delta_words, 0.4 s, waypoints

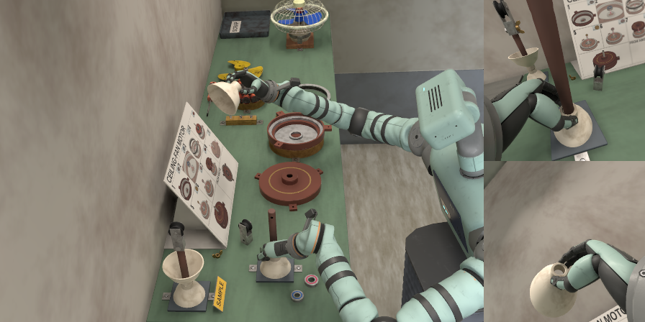R -78 823 1448, -46 -24 -85, -68 -52 52, 25, tips 14 21 104, 18 58 105, 4 58 105. L -6 1164 1149, -5 84 54, 100 0 10, 25, tips 13 -21 104, 18 -58 105, 4 -59 105. Base. Camera 1224, -5 60 80, 100 8 0

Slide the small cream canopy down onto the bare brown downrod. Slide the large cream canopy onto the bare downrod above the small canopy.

R right 7 down 4 near 42 tipaway 2 ccw 7 tipleft 10 close 15t501519494i499486496m500495499 L up 1 open 4t500502500i500498500m500498500 B500500500
